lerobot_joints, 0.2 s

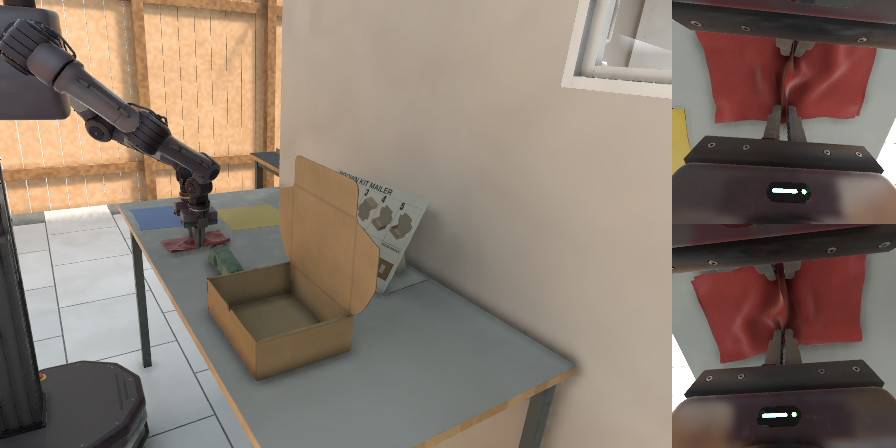R joints 50 13 -88 53 -55 -19 28, 472 -47 815, -1 13 -99, 100 4 0, 4. L joints 30 9 -45 54 -54 -50 1, 472 39 815, 1 -13 -99, -100 -3 -1, 9. Torso joints 919. Base. Camera 137 -1573 1461, 46 82 -34, 88 -47 6
{"right_j1.pos": 50.5, "right_j2.pos": 12.8, "right_j3.pos": -87.7, "right_j4.pos": 52.8, "right_j5.pos": -55.2, "right_j6.pos": -18.8, "right_j7.pos": 28.4, "right_grip.pos": 3, "left_j1.pos": 29.5, "left_j2.pos": 8.6, "left_j3.pos": -45.3, "left_j4.pos": 53.8, "left_j5.pos": -54.2, "left_j6.pos": -50.1, "left_j7.pos": 0.9, "left_grip.pos": 8, "t1.pos": 919.4, "forward.pos": 0.0, "left.pos": 0.0, "turn_left.pos": 0.0}

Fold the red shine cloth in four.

{"right_j1.pos": 50.7, "right_j2.pos": 13.6, "right_j3.pos": -87.4, "right_j4.pos": 54.3, "right_j5.pos": -55.9, "right_j6.pos": -19.4, "right_j7.pos": 29.1, "right_grip.pos": 5, "left_j1.pos": 29.2, "left_j2.pos": 9.0, "left_j3.pos": -44.8, "left_j4.pos": 55.0, "left_j5.pos": -55.3, "left_j6.pos": -50.8, "left_j7.pos": 1.7, "left_grip.pos": 5, "t1.pos": 919.1, "forward.pos": 0.1, "left.pos": 0.1, "turn_left.pos": 0.0}
